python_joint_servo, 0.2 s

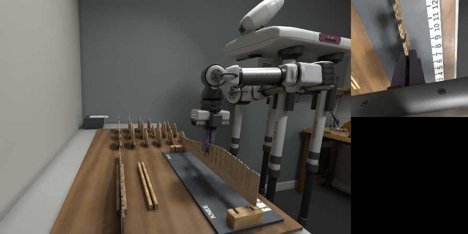R joints -100 102 89 114 80 86 75, 572 303 106, 1 1 -100, -100 -1 -1, 3. Torso joints 615. Base. Camera 842 786 286, -31 -94 -16, -95 30 5
arm.servo_j([-1.745, 1.775, 1.558, 1.993, 1.391, 1.497, 1.316])
arm.gripper.move(0.003)
torso.move(0.615)
base.move(0.000, 0.000, 0.000)

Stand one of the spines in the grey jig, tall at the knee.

arm.servo_j([-1.743, 1.770, 1.567, 1.998, 1.401, 1.491, 1.311])
arm.gripper.move(0.000)
